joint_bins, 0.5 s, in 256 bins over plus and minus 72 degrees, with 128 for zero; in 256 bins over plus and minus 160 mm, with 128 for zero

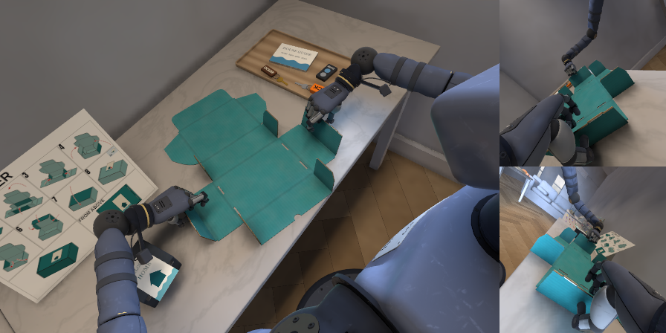R joints 35 44 -39 80 112 -73 -81, 508 -192 54, 0 38 -93, 0 93 38, 24, tips 15 21 105, 16 78 108, 6 43 75, -10 40 65, -22 39 60. L joints 38 48 -43 76 117 -75 -87, 509 230 52, 0 -37 -93, 0 93 -37, 24, tips 15 -22 104, 16 -77 107, 6 -44 74, -10 -40 66, -21 -39 59. Torso joints 684. Base. Camera 88 238 811, 50 -22 -84, -58 -81 -13

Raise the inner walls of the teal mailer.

126 128 131 116 133 121 116 61 129 128 129 129 120 128 128 128 128 128 128 128 128 128 128 127 127 131 114 132 120 116 62 129 129 129 129 135 128 128 128 128 128 128 128 128 128 128 129 128 128 128
